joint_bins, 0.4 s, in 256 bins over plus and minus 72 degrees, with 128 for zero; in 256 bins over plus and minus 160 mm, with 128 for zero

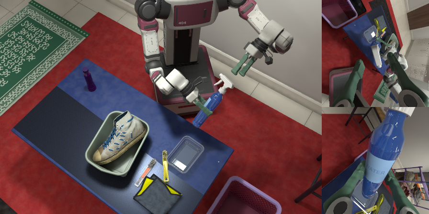R joints 28 3 100 -143 76 -72, 534 -4 238, 58 62 -53, 78 -25 57, 41. L joints 50 41 106 -100 102 -105, 457 130 397, 36 -61 -71, 29 -65 70, 60. Torso joints 460. Camera 1237 -306 1570, -49 6 -87, 16 99 -2

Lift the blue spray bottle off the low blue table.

129 127 127 126 129 127 83 128 128 128 128 128 128 153 128
